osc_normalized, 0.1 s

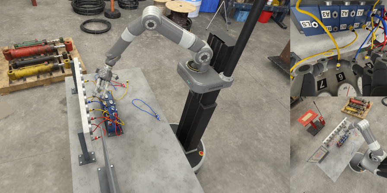R 696 -195 1021, 51 27 -82, 7 93 35, 7, tips 0 -17 159, 30 95 176, 0 14 161, -30 95 176. Base. Camera 835 868 1989, -32 -65 -69, -93 37 8

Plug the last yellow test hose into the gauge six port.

[0.027, 0.003, -0.021, 0.000, 0.000, 0.000, 1.00, 0.000, 0.000, 0.000, 0.000, 0.000, 0.000, 0.000, 0.000, 0.000, 0.000, 0.000, 0.000, 0.000, 0.000, 0.000]
